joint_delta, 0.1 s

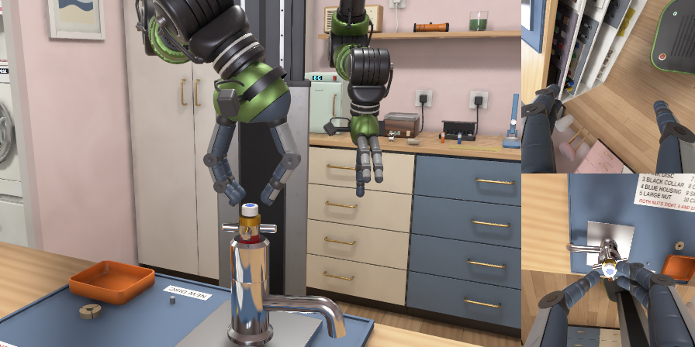R joints -16 35 63 35 -80 117, 665 10 214, 0 0 -100, -20 -98 0, 22, tips 0 -20 146, 12 19 147, -12 19 147. L joints 0 -39 129 0 -104 0, 254 221 122, 44 0 -90, -90 0 -44, 126, tips 0 75 145, 12 -74 147, -12 -74 147. Torso joints 817. Base. Camera 1268 41 375, -97 -3 -22, -3 100 0

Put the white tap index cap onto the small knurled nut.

R500500500500500500489t500504500i500495500m500494500
